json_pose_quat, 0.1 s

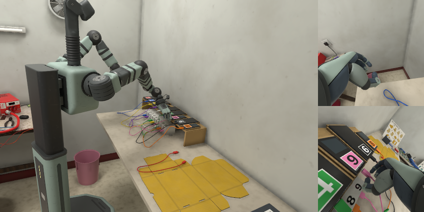R 545 -253 104, 16 -12 -98, -36 -93 5, 8, tips 15 24 91, 14 55 92, 5 36 62, -8 34 55. L 526 257 204, 50 0 -87, 0 -100 0, 11, tips 15 -23 90, 15 -56 92, 5 -37 62, -9 -34 55. Base. Camera -461 -1015 647, 72 61 -33, 66 -75 8
{"right": {"position": [0.545, -0.253, 0.104], "rotation": [0.044, 0.978, -0.182, 0.088], "gripper": 0.008, "thumb": [0.015, 0.024, 0.091], "index": [0.014, 0.055, 0.092], "middle": [0.005, 0.036, 0.062], "ring": [-0.008, 0.034, 0.055]}, "left": {"position": [0.526, 0.257, 0.204], "rotation": [0.001, 0.967, 0.000, 0.256], "gripper": 0.011, "thumb": [0.015, -0.023, 0.090], "index": [0.015, -0.056, 0.092], "middle": [0.005, -0.037, 0.062], "ring": [-0.009, -0.034, 0.055]}, "base": [0.000, 0.000, 0.000]}

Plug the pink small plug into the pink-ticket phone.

{"right": {"position": [0.543, -0.250, 0.102], "rotation": [0.044, 0.970, -0.179, 0.158]}, "left": {"position": [0.525, 0.257, 0.204], "rotation": [0.001, 0.966, 0.000, 0.257], "middle": [0.005, -0.037, 0.063]}}
